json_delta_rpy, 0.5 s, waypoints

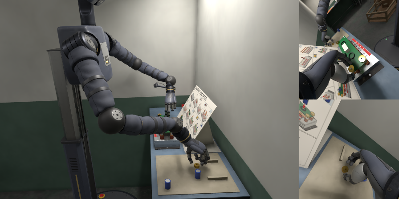R 555 -235 884, 0 0 -100, 99 -14 0, 33, tips 15 23 124, 24 71 125, 6 71 125, -10 41 66, -21 39 59. L 447 186 959, 0 0 -100, 12 99 0, 30, tips 15 -24 125, 24 -69 125, 7 -69 125, -10 -40 66, -22 -39 60. Base. Camera 369 -1039 1475, -3 95 -32, 100 2 -4

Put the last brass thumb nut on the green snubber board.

{"right": {"position": {"x": -0.8, "y": 0.5, "z": -14.8}, "rotation": {"roll": 0.0, "pitch": 0.0, "yaw": 0.1}, "grip": 0.20, "thumb": {"thumb_x": -0.9, "thumb_y": 7.4, "thumb_z": 0.0}, "index": {"index_x": 0.0, "index_y": -7.7, "index_z": 0.0}, "middle": {"middle_x": 0.0, "middle_y": -8.1, "middle_z": 0.0}, "ring": {"ring_x": 0.0, "ring_y": 0.0, "ring_z": 0.2}, "little": {"little_x": 0.3, "little_y": 0.0, "little_z": 0.0}}, "left": {"position": {"x": 0.0, "y": 0.0, "z": -0.4}, "thumb": {"thumb_x": -0.4, "thumb_y": 0.6, "thumb_z": 0.0}, "index": {"index_x": 0.0, "index_y": 0.1, "index_z": 0.0}, "middle": {"middle_x": 0.0, "middle_y": -0.1, "middle_z": 0.0}, "ring": {"ring_x": 0.0, "ring_y": 0.1, "ring_z": -0.3}, "little": {"little_x": 0.2, "little_y": 0.0, "little_z": 0.0}}}
